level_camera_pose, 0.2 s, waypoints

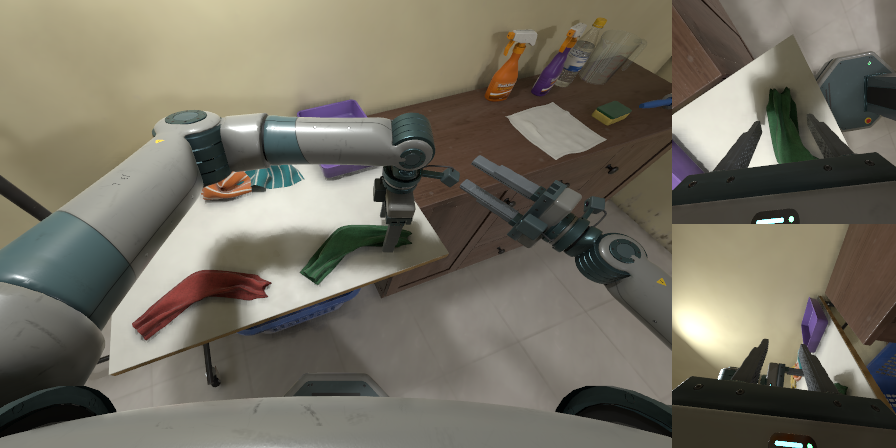R 278 443 415, -68 0 74, 0 100 0, 57. L 118 580 371, 0 100 0, -3 0 -100, 84. Base. Head 0 56. Camera 1444, 0 83 56, 100 0 0
R569611354432500574500600500057 L529645343500600500497500400084 B500500500 E500500

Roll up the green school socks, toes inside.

L530646343500600500498500400087
